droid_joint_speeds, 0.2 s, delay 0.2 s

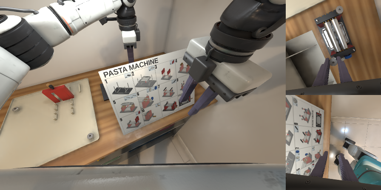R joints 126 43 -97 128 -59 88 155, 299 -141 230, 0 0 -100, -95 -32 0, 37. L joints 96 6 -83 53 90 -100 146, 573 49 174, 0 0 -100, 99 16 0, 24. Torso joints 384. Base. Camera 144 -2 485, 61 -1 -80, -2 -100 0

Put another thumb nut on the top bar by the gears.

[0.04, 0.01, -0.08, 0.03, -0.01, -0.06, -0.02, 0.71, -0.02, 0.03, -0.01, 0.07, -0.01, 0.02, 0.03, 0.99, 0.013, 0.000, 0.000, 0.00]
